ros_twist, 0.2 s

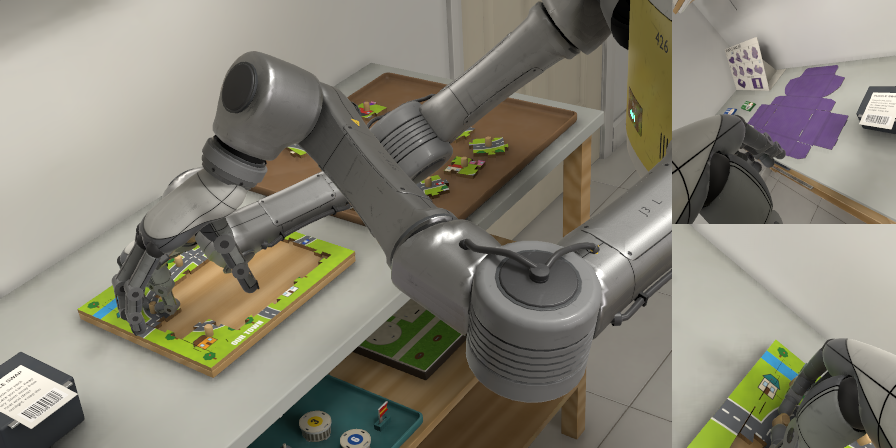R 803 -178 827, 1 -2 -100, 79 -62 3, 1, tips 17 37 123, 19 63 125, 7 47 73, -11 45 66. L 694 224 1111, -1 0 -100, -97 -26 1, 104, tips 9 10 133, 25 -112 135, 6 -113 135, -11 -113 131. Base. Camera 569 1200 1764, -3 -85 -52, -99 9 -10

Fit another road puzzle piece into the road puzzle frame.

right_twist: {linear: {x: 0.004, y: 0.001, z: -0.005}, angular: {x: 0.00, y: 0.00, z: 0.00}}
right_gripper: {position: 0.002}
right_thumb: {thumb_x: 0.000, thumb_y: 0.000, thumb_z: 0.000}
right_index: {index_x: 0.000, index_y: 0.005, index_z: 0.000}
right_middle: {middle_x: 0.000, middle_y: 0.000, middle_z: 0.000}
right_ring: {ring_x: 0.000, ring_y: 0.000, ring_z: 0.000}
left_twist: {linear: {x: 0.000, y: 0.000, z: 0.000}, angular: {x: 0.00, y: 0.00, z: 0.00}}
left_gripper: {position: 0.104}
left_thumb: {thumb_x: 0.000, thumb_y: 0.000, thumb_z: 0.000}
left_index: {index_x: 0.000, index_y: 0.000, index_z: 0.000}
left_middle: {middle_x: 0.000, middle_y: 0.000, middle_z: 0.000}
left_ring: {ring_x: 0.000, ring_y: 0.000, ring_z: 0.000}
cmd_vel: {linear: {x: 0.000, y: 0.000}, angular: {z: 0.00}}
